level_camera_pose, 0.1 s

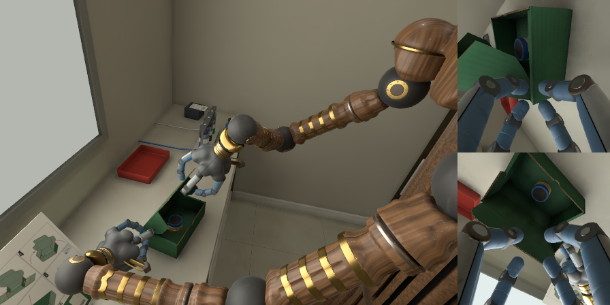R -59 579 654, -48 87 12, -37 -8 -92, 50, tips 0 -35 179, 35 0 179, 0 35 178, -35 0 179. L -209 758 567, 29 51 81, 52 63 -58, 28, tips 0 24 179, 24 0 179, 0 -23 179, -23 0 179. Base. Camera 846, 6 56 83, 99 -12 0
R485645414452587512463492408050t500500500i500500500m500500500r500500500 L448690392529551581552563442028t500500500i500500500m500500500r500500500 B500500500

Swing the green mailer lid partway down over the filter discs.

R482644411451585519465500406050 L447690392531550581554561442028
